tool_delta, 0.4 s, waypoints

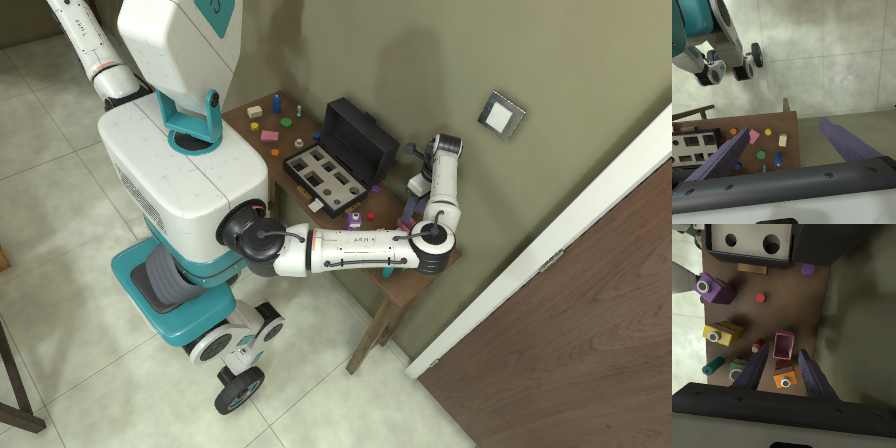R 351 894 696, 0 100 0, 77 0 64, 55. L -272 718 1059, 0 100 0, -70 0 71, 128. Base. Camera 980, 11 81 58, 99 -14 0

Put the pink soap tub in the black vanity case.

R499497545500500501500 L500500500 B500500500
